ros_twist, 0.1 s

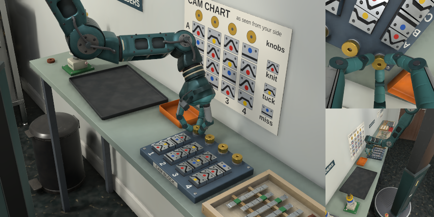R 477 91 50, 2 1 -100, -63 78 0, 21, tips 0 -19 151, 15 9 151, -17 10 152. Base. Camera 462 -976 729, -7 86 -50, 100 7 -1

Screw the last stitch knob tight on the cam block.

twist: {linear: {x: 0.001, y: 0.002, z: -0.004}, angular: {x: 0.09, y: -0.02, z: -2.17}}
gripper: {position: 0.006}
thumb: {thumb_x: 0.000, thumb_y: 0.016, thumb_z: -0.006}
index: {index_x: -0.011, index_y: -0.009, index_z: -0.002}
middle: {middle_x: 0.016, middle_y: -0.006, middle_z: -0.009}
cmd_vel: {linear: {x: 0.000, y: 0.000}, angular: {z: 0.00}}
